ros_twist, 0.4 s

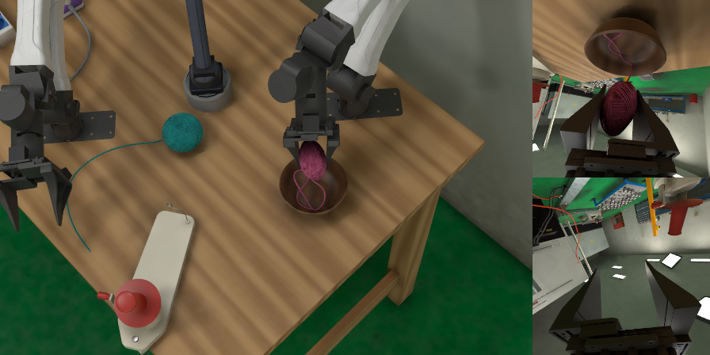R 346 -298 142, 99 4 -17, -3 100 8, 75. L 248 202 103, 71 -4 -71, 7 100 2, 48. Camera 991 153 1442, -47 -3 -88, 6 100 -6

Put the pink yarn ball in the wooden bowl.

right_twist: {linear: {x: 0.000, y: 0.000, z: 0.000}, angular: {x: 0.00, y: 0.00, z: 0.00}}
right_gripper: {position: 0.075}
left_twist: {linear: {x: 0.006, y: -0.006, z: -0.132}, angular: {x: -0.01, y: -0.01, z: 0.00}}
left_gripper: {position: 0.047}
